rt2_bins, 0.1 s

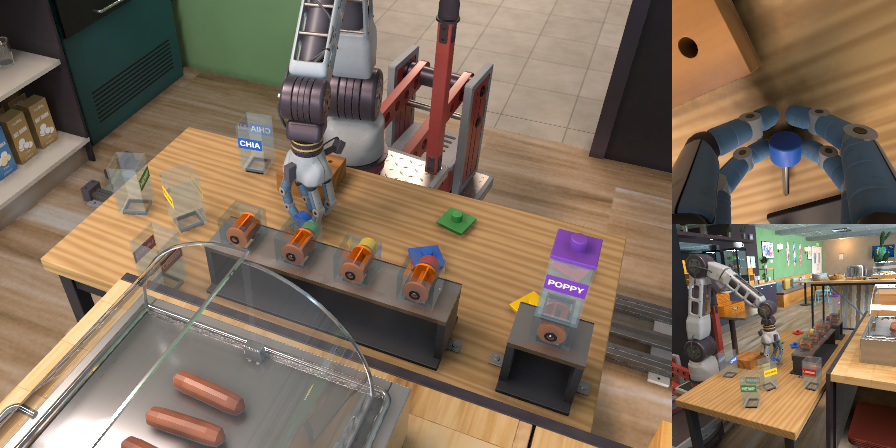R 702 120 21, 3 0 -100, 25 97 1, 5, tips 18 -11 143, 18 9 143, -18 22 146, -18 -20 146. Base. Camera 1538 699 865, -65 -40 -65, -52 86 -1

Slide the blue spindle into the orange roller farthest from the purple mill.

0 128 128 130 128 128 128 255 128 120 131 128 138 133 128 137 133 128 118 133 128 128 128
